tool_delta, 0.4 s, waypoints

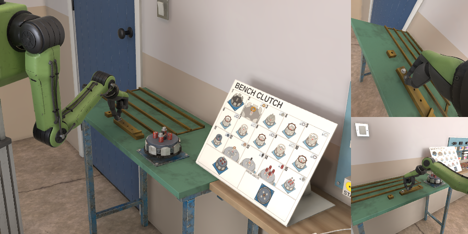R -225 793 1854, 3 100 9, 39 -9 92, 1, tips 14 35 124, 16 57 125, 7 45 63, -10 42 56. Base. Camera 844, 0 40 92, 100 -1 0

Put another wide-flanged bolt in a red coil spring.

R479510427510502507499t502511497i502491496m500500500r500499500 B500500500
